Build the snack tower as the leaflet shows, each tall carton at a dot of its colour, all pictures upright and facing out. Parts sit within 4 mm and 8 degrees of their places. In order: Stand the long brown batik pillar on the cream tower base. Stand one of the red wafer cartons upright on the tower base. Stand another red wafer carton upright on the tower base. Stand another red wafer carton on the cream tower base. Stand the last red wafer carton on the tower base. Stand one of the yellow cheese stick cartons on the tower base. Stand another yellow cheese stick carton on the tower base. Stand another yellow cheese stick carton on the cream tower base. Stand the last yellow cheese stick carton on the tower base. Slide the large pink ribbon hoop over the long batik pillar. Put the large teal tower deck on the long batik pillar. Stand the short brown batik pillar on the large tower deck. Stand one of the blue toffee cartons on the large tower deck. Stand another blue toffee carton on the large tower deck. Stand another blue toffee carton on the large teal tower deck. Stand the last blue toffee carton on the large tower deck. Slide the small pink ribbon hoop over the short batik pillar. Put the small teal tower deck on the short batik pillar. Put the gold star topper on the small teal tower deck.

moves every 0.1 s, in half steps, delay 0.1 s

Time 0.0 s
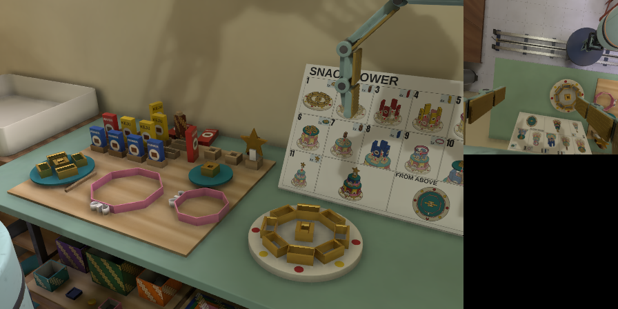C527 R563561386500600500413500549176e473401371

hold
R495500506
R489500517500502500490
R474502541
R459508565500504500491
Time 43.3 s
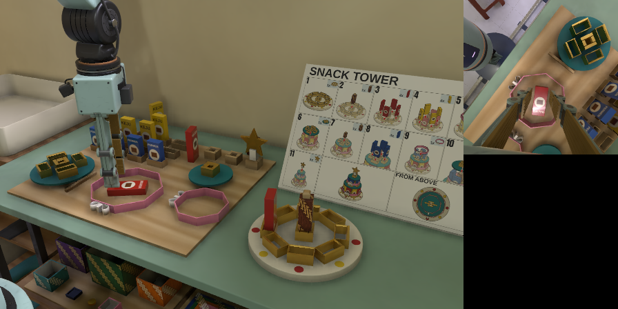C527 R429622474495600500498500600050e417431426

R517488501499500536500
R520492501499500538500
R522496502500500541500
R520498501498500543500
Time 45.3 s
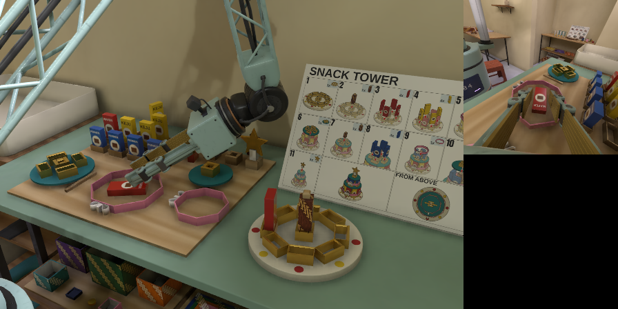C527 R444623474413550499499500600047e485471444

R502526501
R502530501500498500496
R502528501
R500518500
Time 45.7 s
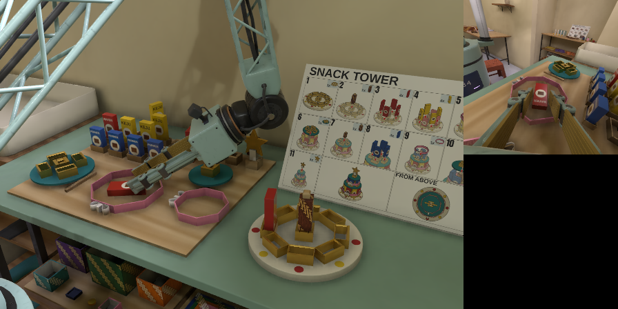C527 R444628474413550498498500600047e487475446

hold
R500502500
hold
R500500500500500500492
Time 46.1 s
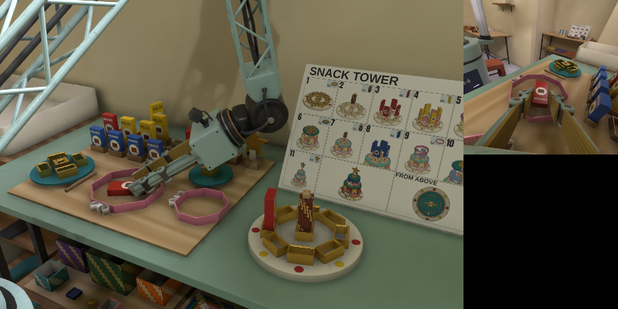C527 R444629474413550498498500600043e488476448

hold
hold
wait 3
R500486500
R500468500
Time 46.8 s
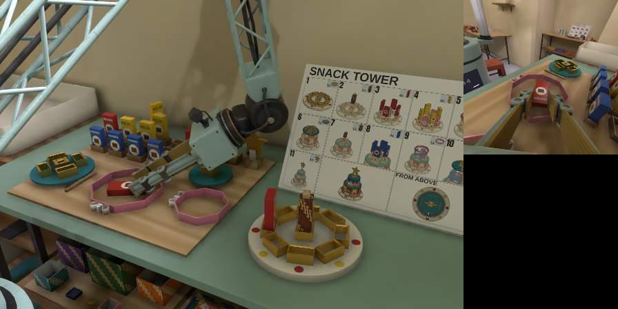C527 R444629474413550498498500600039e488476448

R500436500
R501412498501500498500
R512398489507498495500
R525400479514496493500
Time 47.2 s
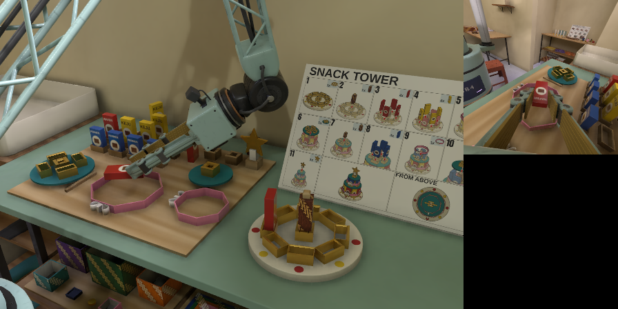C527 R444615474414552499498499600039e482467442

R542420465520492488500
R552444455527490483500
R556464450528488479500
R558474449526486478500
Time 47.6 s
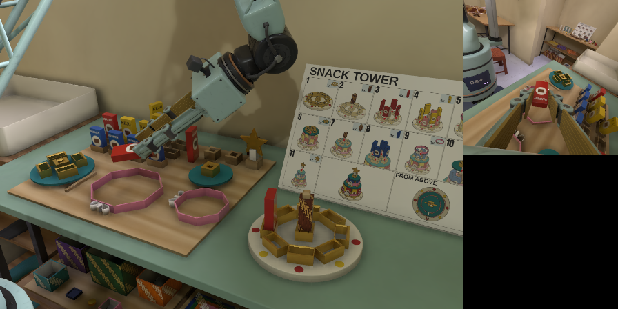C527 R453600466421561505493483598039e473450425

R559482450526486475500
R559484450524484473500
R556486450526484472500
R558488452524484471500
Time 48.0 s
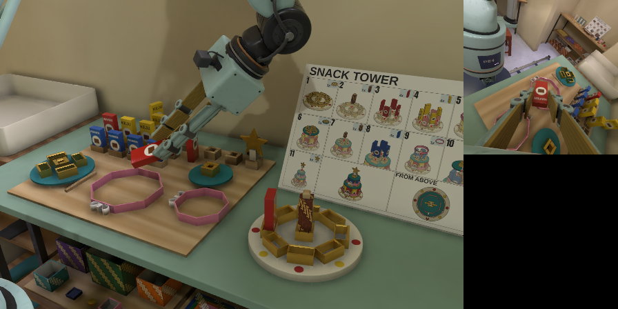C527 R465596456431572511480466592039e468440410

R558488449523484472500
R559488450521484471500
R559488450521482471500
R558490449520482470500
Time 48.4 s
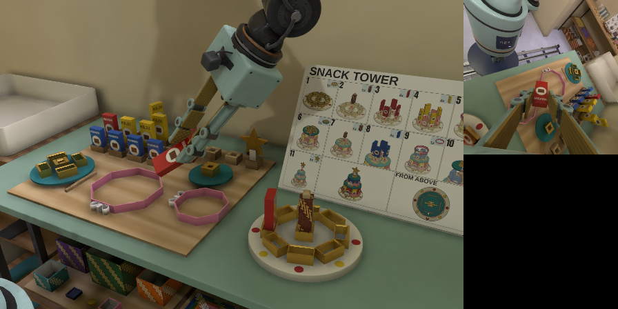C527 R476594446444581519464456582039e462433396

R560490449520482467500
R559488450520482467500
R559488450517482467500
R559488450515482469500
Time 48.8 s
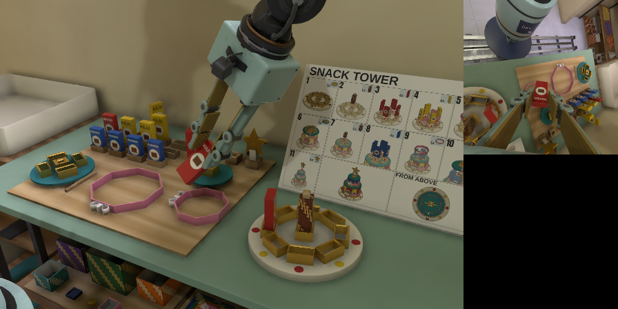C527 R488591436459587526445453569039e454427385

R559488450515482469500
R559488450514482467500
R558488449514482465500
R559488450514482465500
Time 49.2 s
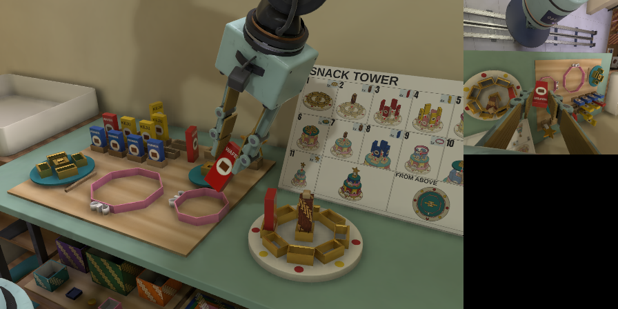C527 R500589426474591533428459555039e448424375

R560490449512482466500
R560490449511482465500
R558494449511482465500
R558498449509482464500
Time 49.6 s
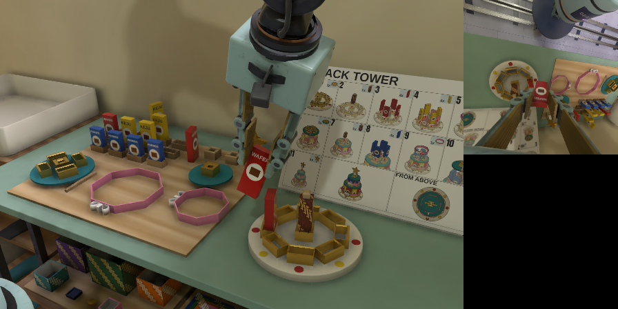C527 R512586415490591541413472541039e443421368

R559506450508484465500
R558514452505484465500
R550532458504486470500
R538546466502490476500
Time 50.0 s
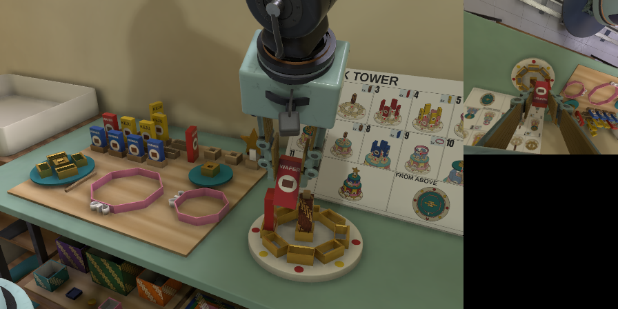C527 R523588406506588547404492528039e443421362

R521556481501496486500
R509558492
R503560500
R502556501
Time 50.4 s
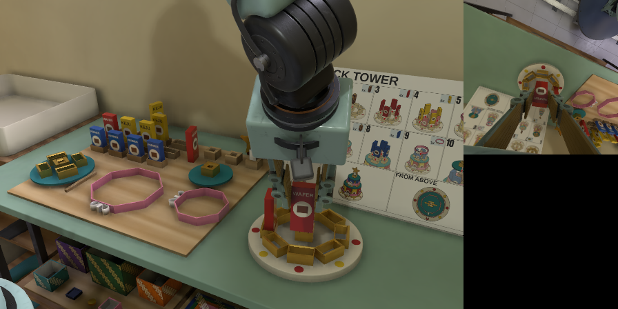C527 R527599402512587549403499524039e454425360

R500544500498500499500
R498532499
R498516499
hold
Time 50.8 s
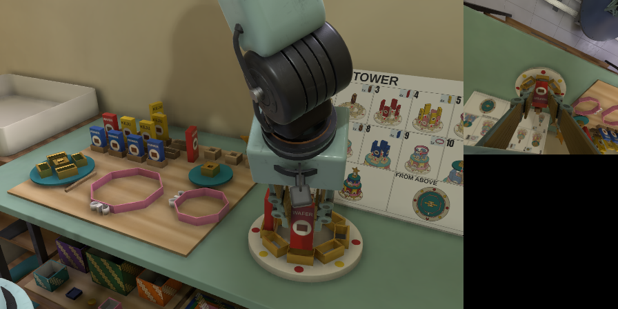C527 R527607402512587549403500524039e463429360

hold
hold
R500504503
R499508504
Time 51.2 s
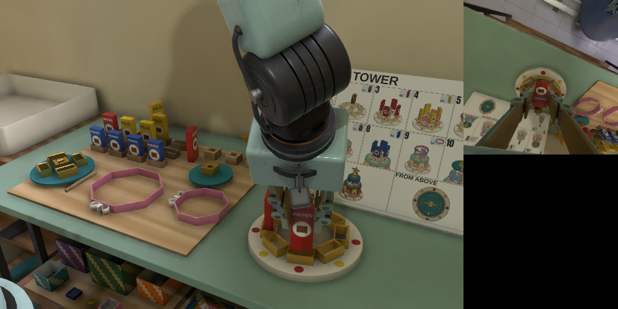C527 R527608402512587548403500525039e463429360

R500516503
R500520500
R500524500
R499522502
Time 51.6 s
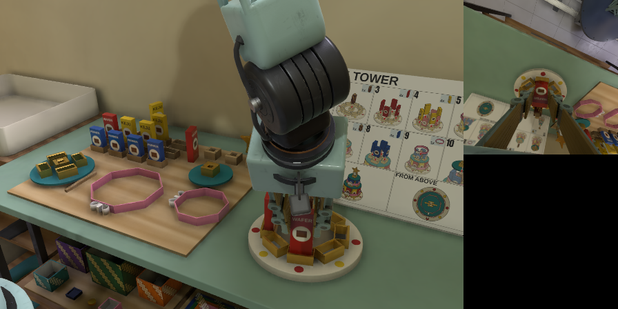C527 R527611403512587548403500524039e467430361

R499518502
R500514500
R500508500
hold
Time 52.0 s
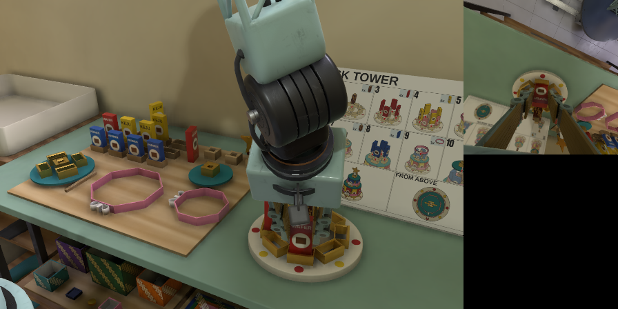C527 R527614403512587549403500524039e471432361

hold
R502504501497500500511
hold
hold
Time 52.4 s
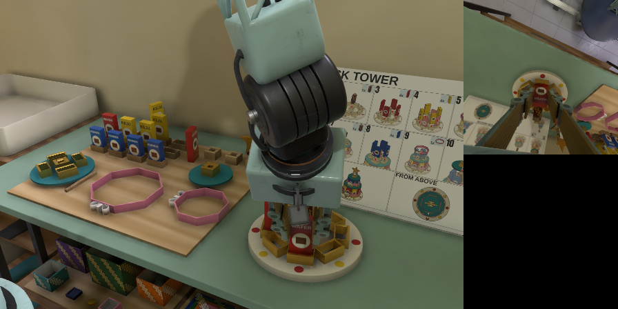C527 R527614403512587548403500524039e471432361

R501504498500500500500
R500500500
hold
R500498500
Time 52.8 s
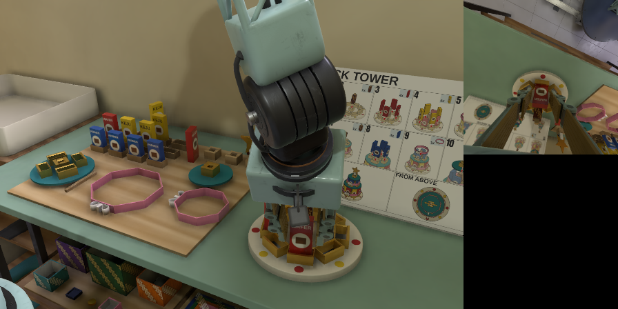C527 R527615403512587548403500524050e471433361

R500486500
R500468500
R500440500
R497418503
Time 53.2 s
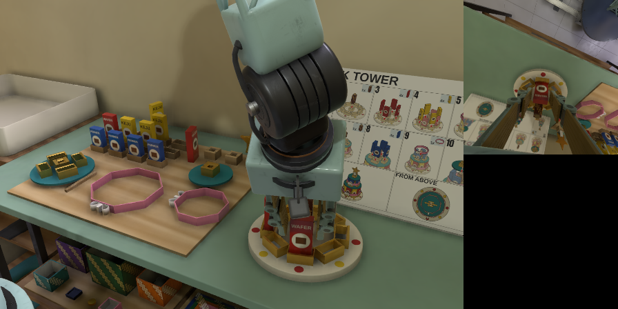C527 R527611403512587548403500524050e468431361

R482408522499506504500
R466418542498514509500
R447442565497520513500
R435466579497524516497
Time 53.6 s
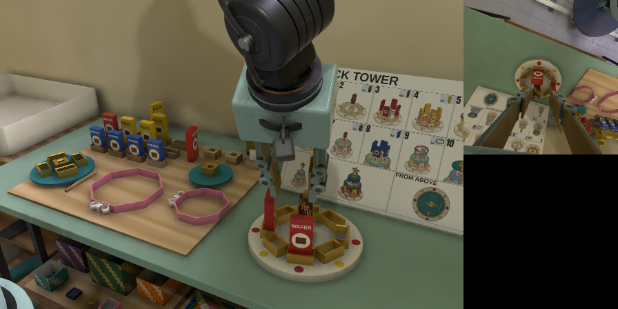C527 R523593408513588546405497531050e448423363

R431488583496526517500
R430498582497526516500
R433502582499526514500
R432504579500526516500
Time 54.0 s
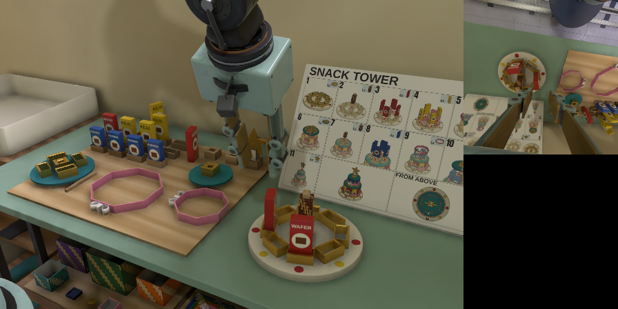C527 R509591425512591539413490549047e433419369

R432504579500524516500
R434506578500524516500
R438506576499524514500
R439504574499524514500
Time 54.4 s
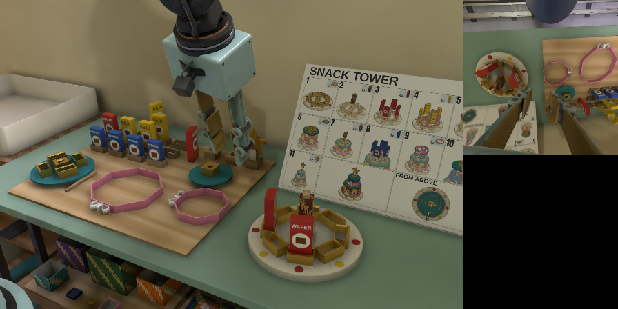C527 R496592441511593535426484565047e427418375

R439504571499522514497
R441504568500522513500
R443504567500522513500
R443504567500522513500
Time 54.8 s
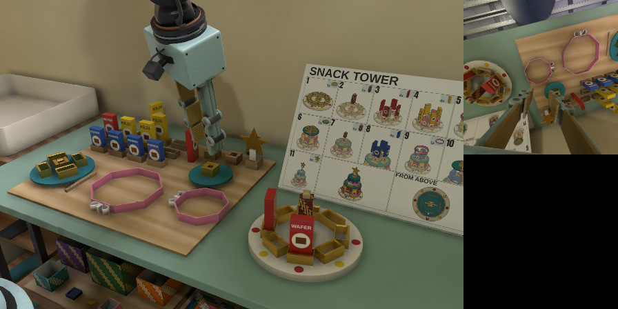C527 R484593455510595530439482577044e423418382

R444504568498522512500
R444504568498522512500
R440504570497522513500
R439504571497524513497
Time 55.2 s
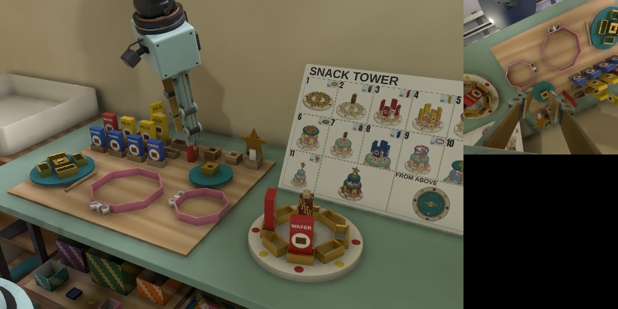C527 R473594468509596525455481587044e421419389

R436506574498524512500
R431506581498526512500
R427508585497528513500
R426508587495530512500
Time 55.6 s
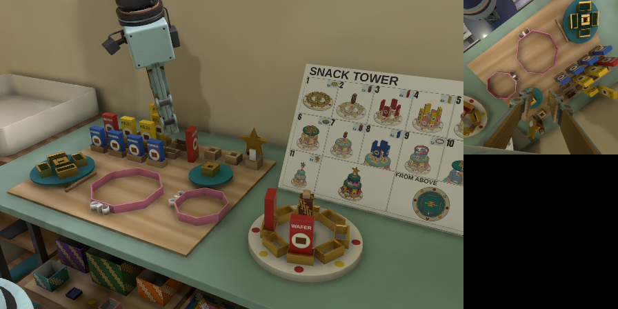C527 R460595484507598520473483595041e419421399

R425506588495530512500
R425508591495530512500
R425508588495532512497
R423510590497532510500
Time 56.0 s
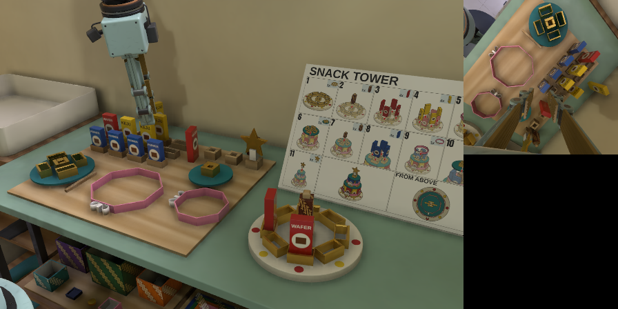C527 R445596502506599513496487599041e415425413

R424508590497532510496
R426508590497530510500
R428510588495530509500
R426510587495530509500
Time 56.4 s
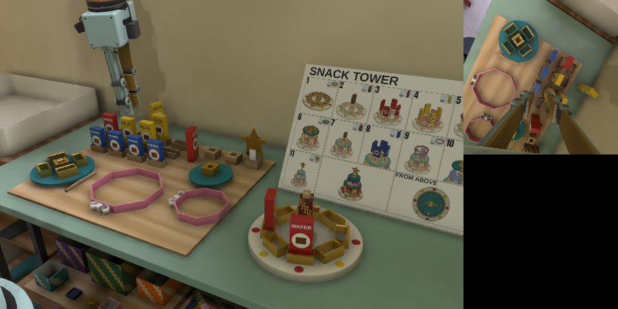C527 R430597520504600507519492598037e411430427

R429514584495530506500
R432514579495528506497
R439520571496526507500
R449526562498522506500
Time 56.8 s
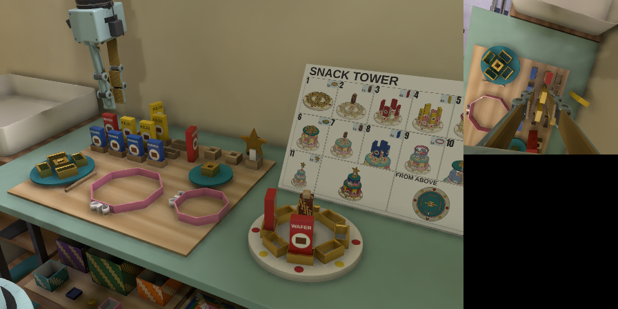C527 R416599536502600501540498592034e406438443

R463530542499516504500
R481530523
R495520506
hold
